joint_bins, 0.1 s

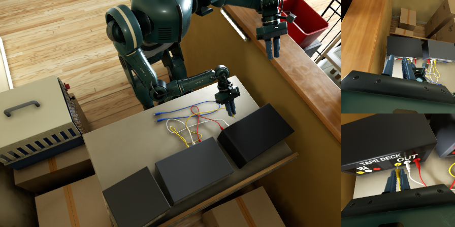R joints 38 -7 -60 85 -12 -91 63, 515 75 827, 70 -7 -71, -9 -100 1, 11. L joints 70 56 -38 124 68 -94 40, 483 226 1114, 68 -18 -71, -26 -96 0, 22. Torso joints 355. Base. Camera 745 -549 1834, -35 33 -88, 60 80 6

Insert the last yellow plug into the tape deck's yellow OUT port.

127 128 128 125 127 132 129 0 128 128 128 128 128 128 128 51 128 128 128 128
